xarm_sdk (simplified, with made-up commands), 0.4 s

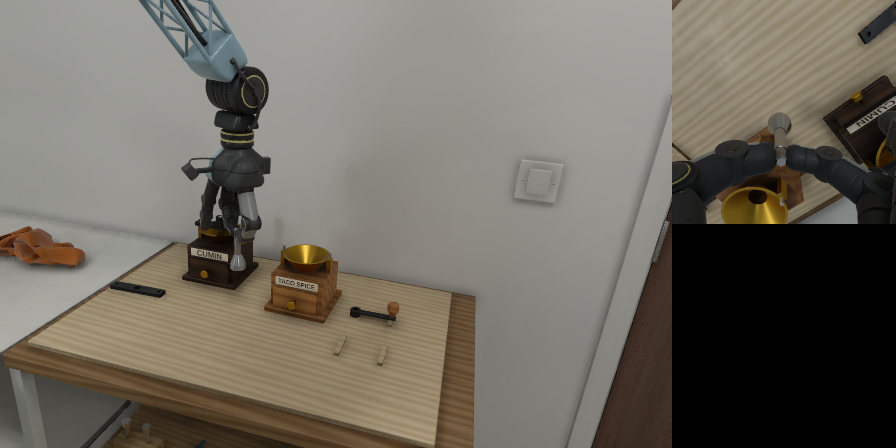R 737 109 178, -1 1 -100, 34 94 0, 5, tips 0 -18 158, 30 95 176, 0 10 160, -30 96 176. Camera 142 -557 550, 76 55 -36, 61 -79 6
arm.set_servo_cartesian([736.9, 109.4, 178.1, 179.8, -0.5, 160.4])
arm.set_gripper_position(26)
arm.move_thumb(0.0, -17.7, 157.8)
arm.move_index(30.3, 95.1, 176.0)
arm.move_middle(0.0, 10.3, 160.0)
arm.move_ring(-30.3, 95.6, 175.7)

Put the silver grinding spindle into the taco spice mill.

arm.set_servo_cartesian([816.2, 57.9, 216.4, 179.8, -0.5, 147.1])
arm.set_gripper_position(0)
arm.move_thumb(0.0, -11.8, 154.8)
arm.move_index(30.3, 94.6, 176.3)
arm.move_middle(0.0, 0.6, 154.7)
